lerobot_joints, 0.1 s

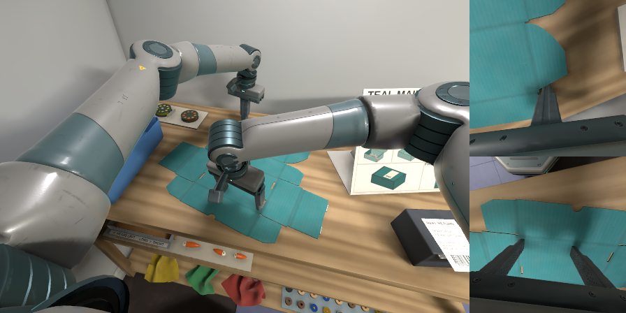R joints 95 -8 -101 105 78 -85 122, 465 167 17, 26 -4 -97, 14 99 0, 104. L joints 96 22 -115 47 106 -74 16, 819 298 14, 8 3 -100, 11 99 3, 0. Torso joints 576. Base. Head 24 44. Camera 129 46 526, 66 28 -70, 40 -92 1
{"right_j1.pos": 95.0, "right_j2.pos": -7.6, "right_j3.pos": -101.2, "right_j4.pos": 105.3, "right_j5.pos": 78.3, "right_j6.pos": -84.6, "right_j7.pos": 122.4, "right_grip.pos": 81, "left_j1.pos": 95.6, "left_j2.pos": 22.2, "left_j3.pos": -114.6, "left_j4.pos": 47.1, "left_j5.pos": 105.7, "left_j6.pos": -74.0, "left_j7.pos": 16.1, "left_grip.pos": 0, "t1.pos": 576.2, "forward.pos": 0.0, "left.pos": 0.0, "turn_left.pos": 0.0, "pan.pos": 23.6, "tilt.pos": 44.2}

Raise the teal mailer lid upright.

{"right_j1.pos": 94.1, "right_j2.pos": -7.5, "right_j3.pos": -102.3, "right_j4.pos": 105.3, "right_j5.pos": 77.3, "right_j6.pos": -84.0, "right_j7.pos": 123.1, "right_grip.pos": 82, "left_j1.pos": 98.1, "left_j2.pos": 24.8, "left_j3.pos": -113.3, "left_j4.pos": 50.9, "left_j5.pos": 106.7, "left_j6.pos": -75.9, "left_j7.pos": 17.0, "left_grip.pos": 0, "t1.pos": 575.0, "forward.pos": 0.2, "left.pos": 0.0, "turn_left.pos": 0.0, "pan.pos": 23.7, "tilt.pos": 44.1}
